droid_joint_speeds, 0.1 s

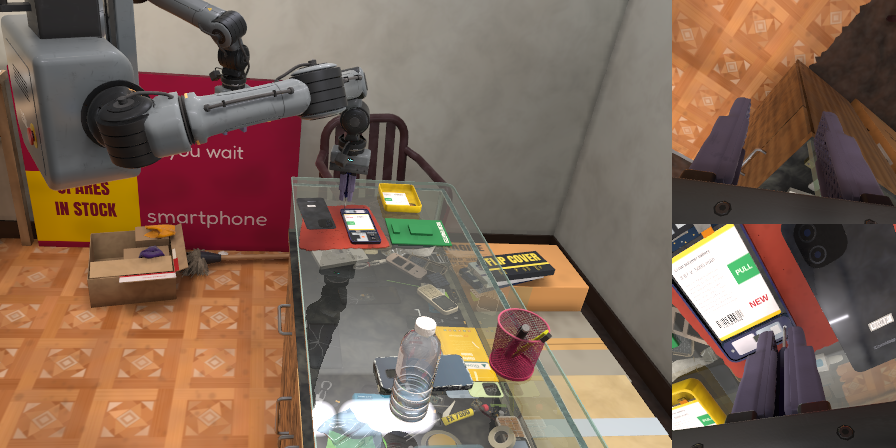R joints 104 19 -115 73 -74 19 94, 589 -160 1019, 0 0 -100, -75 66 0, 9. L joints 122 42 -127 109 -69 18 63, 475 253 1061, 0 -1 -100, 100 0 0, 50. Torso joints 460. Base. Camera -258 -1244 1723, 52 69 -50, 82 -56 9

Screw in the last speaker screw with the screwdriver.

[-0.05, -0.03, 0.05, -0.07, -0.04, 0.01, 2.22, 1.00, -0.02, 0.00, -0.01, -0.01, 0.01, -0.02, 0.00, 0.47, 0.010, 0.000, 0.000, 0.00]
